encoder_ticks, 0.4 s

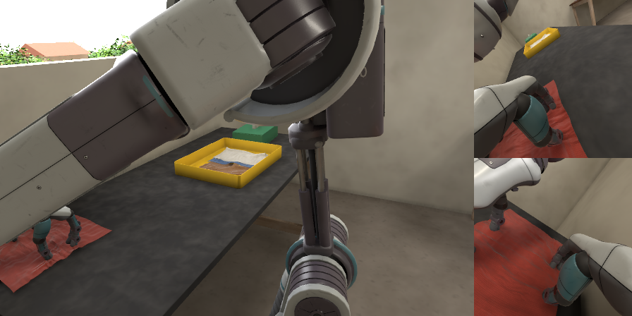R joints 63 13 -56 40 86 -62 -68, 827 -42 21, 0 1 -100, 22 97 1, 51, tips 21 17 153, 29 85 155, 6 92 155. L joints 63 27 -78 75 98 -60 -68, 640 -8 21, 0 -1 -100, 23 97 -1, 50, tips 21 -19 153, 30 -88 155, 6 -91 155. Torso joints 570. Base. Camera -83 597 565, 28 -90 -35, -96 -29 -3
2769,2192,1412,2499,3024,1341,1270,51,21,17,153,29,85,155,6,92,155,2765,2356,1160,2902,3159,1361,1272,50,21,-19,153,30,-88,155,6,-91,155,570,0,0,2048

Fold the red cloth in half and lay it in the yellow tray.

2770,2192,1413,2497,3024,1341,1269,42,21,18,153,29,75,155,6,87,155,2766,2356,1160,2901,3158,1361,1271,34,21,-27,154,30,-78,155,6,-83,155,569,0,0,2048
